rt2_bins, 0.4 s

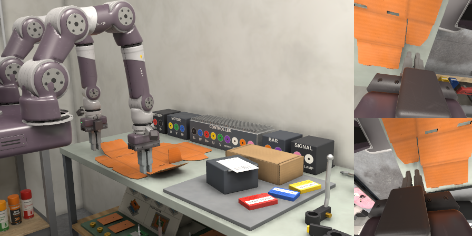R 375 -152 39, 0 -2 -100, 100 2 0, 10. L 362 216 39, 1 1 -100, -100 -3 -1, 10. Base. Camera -245 -1219 464, 56 80 -21, 81 -58 -3

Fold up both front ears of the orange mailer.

0 127 130 114 95 123 112 227 130 125 114 163 128 141 228 128 128 128
